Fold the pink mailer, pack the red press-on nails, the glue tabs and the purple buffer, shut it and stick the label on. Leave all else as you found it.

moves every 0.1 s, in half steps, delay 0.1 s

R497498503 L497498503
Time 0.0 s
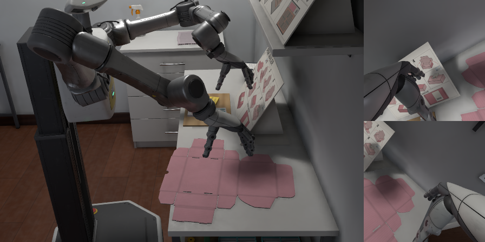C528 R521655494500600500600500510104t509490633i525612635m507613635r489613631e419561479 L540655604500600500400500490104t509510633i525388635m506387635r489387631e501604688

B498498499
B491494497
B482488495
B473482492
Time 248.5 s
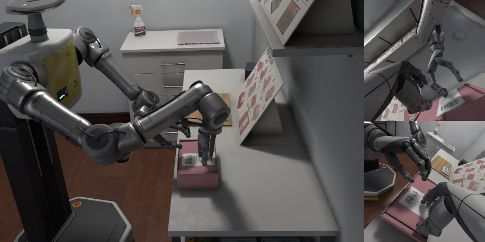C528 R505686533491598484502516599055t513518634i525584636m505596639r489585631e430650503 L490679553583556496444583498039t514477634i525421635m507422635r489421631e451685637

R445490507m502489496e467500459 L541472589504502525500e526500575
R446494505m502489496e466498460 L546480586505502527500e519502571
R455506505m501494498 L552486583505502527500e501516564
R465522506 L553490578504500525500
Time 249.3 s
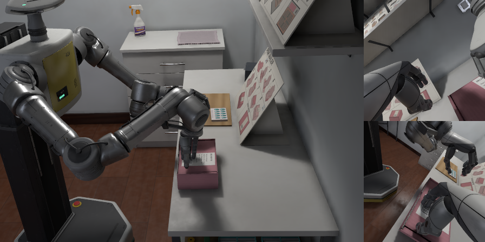C528 R491690535491598483502517599048t513518634i525582636m507582634r489584631e418655492 L507674585558582497418558504040t514477634i525421635m507422635r489420631e455689664

Ri500502500
Rm500504502
Ri500503500
Ri500503500m500505503r500501501
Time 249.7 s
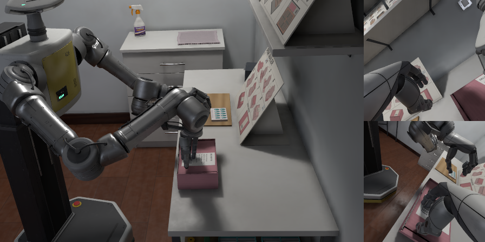C528 R491690535492599485502515599047t513518634i525582635m507581634r489584631e418656492 L507674586557582498418557504040t514477634i525421635m507422635r489420631e456688665

Ri500504500
Rm500506503
hold
Rm500507503
Rm500507504
Rm499508504 L497498500
hold
Rm499509504r499502501 L499500499
Ri501501501
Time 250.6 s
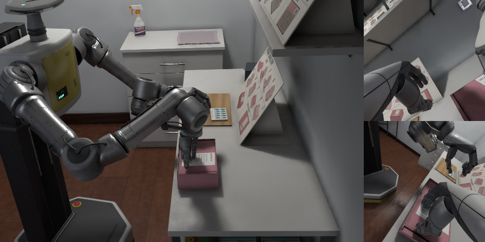C528 R491690535492599485502515599049t513518634i525585635m506581634r489584631e418656492 L507674586557582498418557504040t514477634i525421635m507422635r489420631e456689665

Rm500510504 L500500500
R498510496r500502500
R497486492i500499500m500511504
R492458482
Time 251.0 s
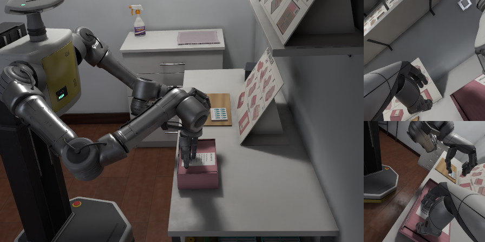C528 R491690535492599485502515599049t513518634i525586636m506582635r488585632e418656492 L507674585557582498418557504040t514477634i525421635m507422635r489420631e456689665

R483440463r500499500
R472436442i500499500m500495498e480444460
R467448426m500492497e467444453
R467458418e467454459
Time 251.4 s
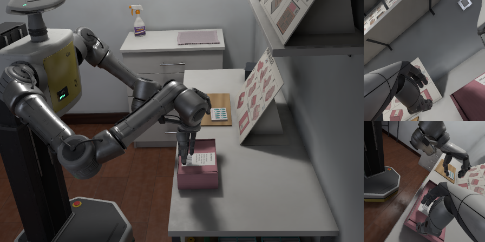C528 R488679525491598483502517598052t513518634i525584636m506589637r488585632e413646484 L507674585557582498418557504040t514477634i525421635m507422635r489420631e456688665

R467466418e463464463
R470468421e464454465
R473470432e473458473
R478476450e481470482
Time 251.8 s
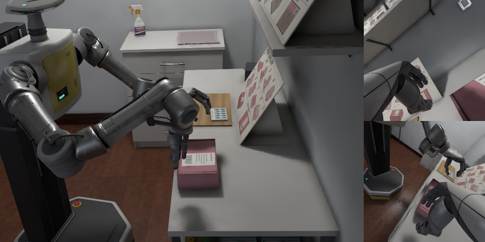C528 R482673510491598483502517599050t513518634i525584636m506584636r488585632e407639477 L507674585557582498418557504040t514477634i525421635m507422635r489420631e456689665

R486486474e490490493
hold
hold
hold
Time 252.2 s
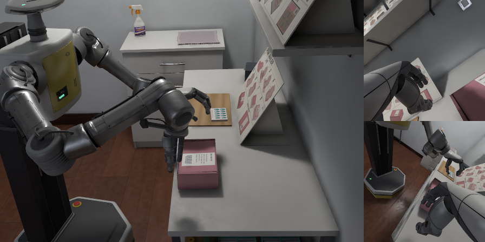C528 R479670502491598483502517599050t513518634i525584636m506584636r488585632e404636474 L507674585557582498418557504040t514477634i525421635m507422635r489420631e456688665

hold
hold
hold
hold
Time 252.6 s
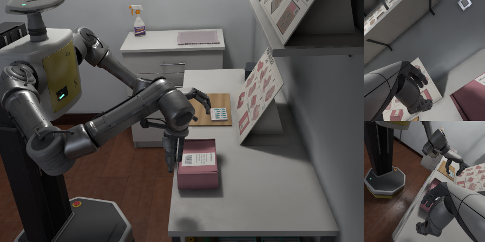C528 R479670502491598483502517599050t513518634i525584636m506584636r488585632e404636474 L507674585557582498418557504040t514477634i525421635m507422635r489420631e456688665

hold
hold
hold
hold
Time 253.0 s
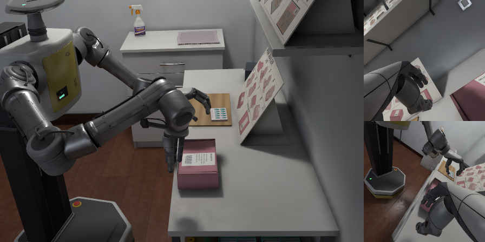C528 R480670502491598483502517598050t513518634i525584636m506584636r488585632e404636474 L507674585557582498418557504040t514477634i525421635m507422635r489420631e456688665

done
